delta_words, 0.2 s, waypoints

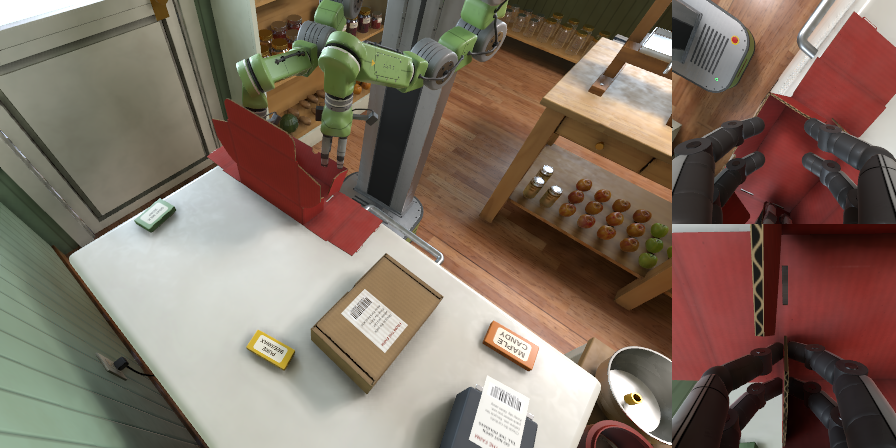R -197 704 696, -15 97 -19, 80 0 -60, 0, tips 18 -5 146, 18 8 146, -18 6 145, -18 -7 144. L 25 614 656, -2 100 -2, -11 -2 -99, 36, tips 18 26 147, 18 -26 147, -18 -26 147, -18 26 147. Base. Camera 1623, 4 81 59, 100 -5 0

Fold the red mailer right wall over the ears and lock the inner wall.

R down 13 away 2 tipaway 2 tipright 1t500512493i500481490m500483493r500518492 L left 10 down 2 near 35 ccw 28 tipleft 1 open 1t500500500i500500500m500500501r500500500 B500500500
